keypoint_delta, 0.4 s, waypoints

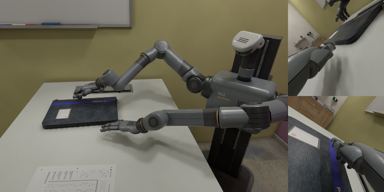R -326 559 977, -26 96 5, -94 -26 20, 0, tips 67 95 79, 27 81 105, 6 85 111, -16 79 106. L -87 602 708, -31 95 9, 90 32 -30, 26, tips 58 -103 74, 33 -139 101, 6 -153 102, -22 -144 97. Camera 1349, 1 47 88, 100 -2 0

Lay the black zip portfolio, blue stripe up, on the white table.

R435506557505500511507500518t500500500i500500500m500500500r500500499 L492516535504501498496499502t500500500i501497496m500500501r500500500
